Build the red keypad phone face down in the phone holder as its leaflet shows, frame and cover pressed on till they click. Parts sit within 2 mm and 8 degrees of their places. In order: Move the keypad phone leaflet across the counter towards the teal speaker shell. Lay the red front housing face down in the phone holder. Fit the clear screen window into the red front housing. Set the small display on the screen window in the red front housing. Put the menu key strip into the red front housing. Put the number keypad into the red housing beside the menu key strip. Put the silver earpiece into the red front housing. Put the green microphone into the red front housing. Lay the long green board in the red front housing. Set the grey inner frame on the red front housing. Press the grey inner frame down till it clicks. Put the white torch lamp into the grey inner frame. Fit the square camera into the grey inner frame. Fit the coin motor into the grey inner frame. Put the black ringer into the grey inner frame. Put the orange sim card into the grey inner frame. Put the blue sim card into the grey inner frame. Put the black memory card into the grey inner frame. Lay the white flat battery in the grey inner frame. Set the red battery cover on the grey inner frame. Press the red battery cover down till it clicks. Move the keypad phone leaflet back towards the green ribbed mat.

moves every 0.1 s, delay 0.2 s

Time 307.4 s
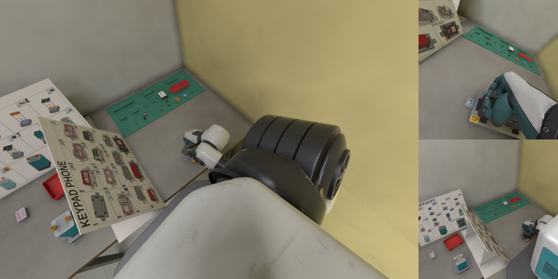C560 R476664332482598487444501583000t518536606i519554608m507545566r490541559l479540554e556624262 E450560

hold
hold
hold
hold
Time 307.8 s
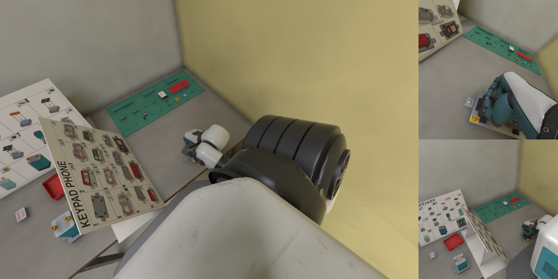C560 R476664332482598487444501583000t518536606i519554608m507545566r490541559l479540554e556624262 E450560

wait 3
R497500500
hold
hold
R498499500
hold
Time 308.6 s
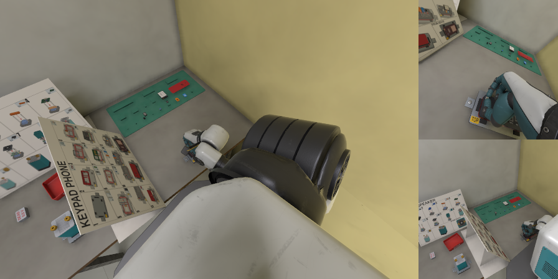C560 R476665332482598487444501583000t518536606i519554608m507545566r490541559l479540554e555624262 E450560

hold
hold
R499499500
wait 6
R499501500
R499503501500499499500
R499504501
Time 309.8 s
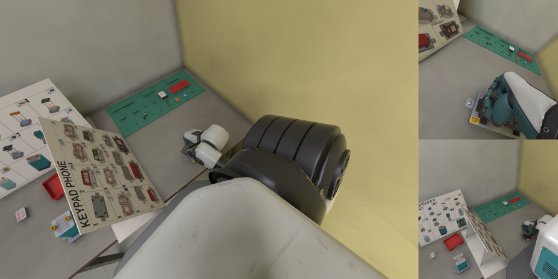C560 R476665332482598487444501583000t518536606i519554608m507545566r490541559l479540554e555624262 E450560

R498503501
hold
hold
hold
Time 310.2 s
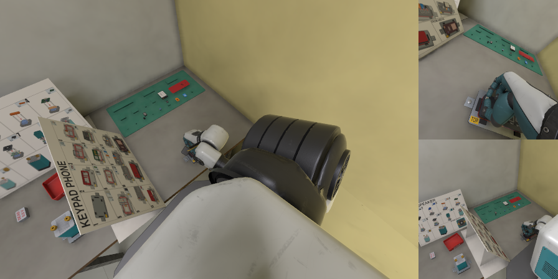C560 R476666332483598487443501582000t518536606i519554608m507545566r490541559l479540554e555624263 E450560

hold
Rt501504498i500498499
hold
hold
Rt500502499i500499499
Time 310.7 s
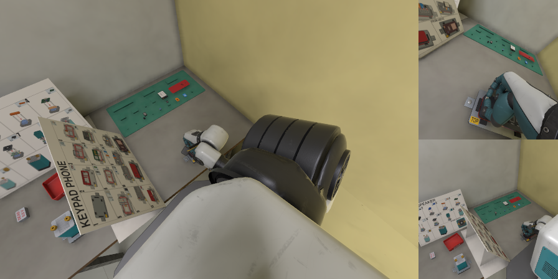C560 R476666332483598487443501582000t518536606i519555608m507545566r490541559l479540554e555624263 E450560

Rt499500500i501500500
Rt500497500i500502500
Rt500495501i500504500
Rt500497500i499506500m500500502r500500502l500500501
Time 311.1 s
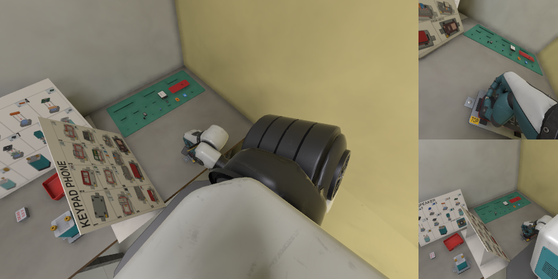C560 R476666332483598487443501582000t517535606i519555608m507545566r490541559l479540554e555624263 E450560

Rm500499505r500499504l500499503
Rm500500505r500499505l500499504
Rm500499505l501499504
R500496500r500500502l500500502
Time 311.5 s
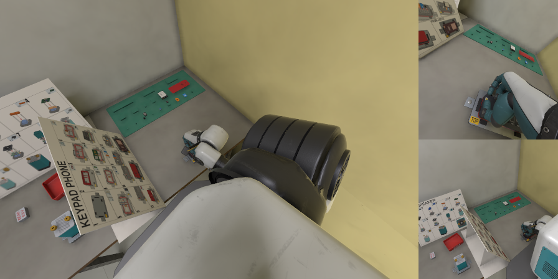C560 R476666332483598487443501582005t518532606i518561608m507544571r490540564l478539557e555624263 E450560

R503492502m500500502r500500502l500500502
R504491503
Rm500500501
hold
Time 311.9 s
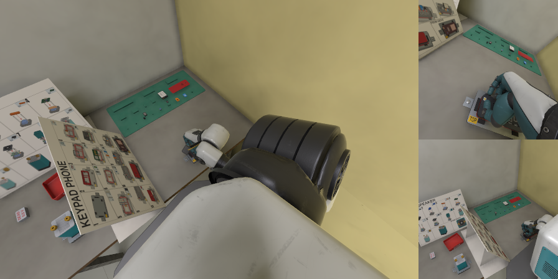C560 R477664333483598487443501582005t517532606i518561608m507544574r490540566l478539560e558623265 E450560

hold
hold
hold
R488499508
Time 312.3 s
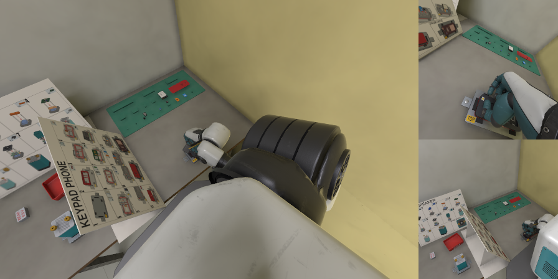C560 R477664333483598487443501582005t517532606i518561608m507543574r490540566l478539560e558623265 E450560

R477499516
R465499524
R459499528
R455499531500500500500
